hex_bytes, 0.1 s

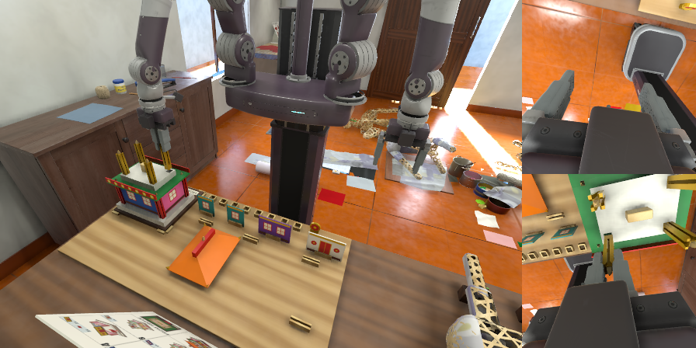R -302 400 713, 0 100 0, -91 0 42, 15. L 387 401 623, 0 100 -1, -91 1 41, 94. Base. Camera 1384, 1 58 82, 100 -1 0

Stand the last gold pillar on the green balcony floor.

7FD7FF815800800800FF4800800800800800800000800800800
